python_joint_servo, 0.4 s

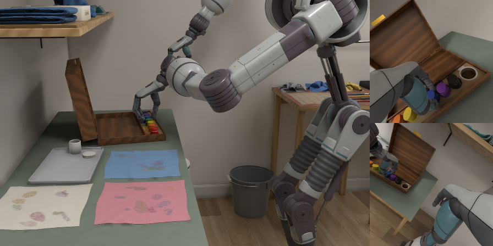R joints 11 124 -31 123 35 -9 81, 519 -528 209, -1 0 -100, 100 9 -1, 62, tips 21 2 153, 21 114 155, 8 55 93. L joints 75 9 -79 91 19 -87 78, 692 -189 51, 0 0 -100, -100 -3 -1, 23, tips 21 -33 153, 30 -76 154, 5 -76 154. Torso joints 498. Base. Camera 712 1601 553, -10 -95 -29, -99 11 0
right.servo_j([0.187, 2.168, -0.547, 2.141, 0.605, -0.150, 1.411])
right.gripper.move(0.062)
right.move_thumb(0.021, 0.002, 0.153)
right.move_index(0.021, 0.114, 0.155)
right.move_middle(0.008, 0.055, 0.093)
left.servo_j([1.317, 0.158, -1.374, 1.592, 0.327, -1.525, 1.365])
left.gripper.move(0.023)
left.move_thumb(0.021, -0.033, 0.153)
left.move_index(0.030, -0.076, 0.154)
left.move_middle(0.005, -0.076, 0.154)
torso.move(0.498)
base.move(0.000, 0.000, 0.000)

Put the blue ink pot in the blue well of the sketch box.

right.servo_j([0.188, 2.170, -0.547, 2.142, 0.606, -0.148, 1.412])
right.move_thumb(0.021, 0.001, 0.153)
left.servo_j([1.317, 0.158, -1.374, 1.591, 0.326, -1.525, 1.365])
left.move_thumb(0.021, -0.032, 0.153)
left.move_index(0.030, -0.077, 0.155)
left.move_middle(0.005, -0.077, 0.154)
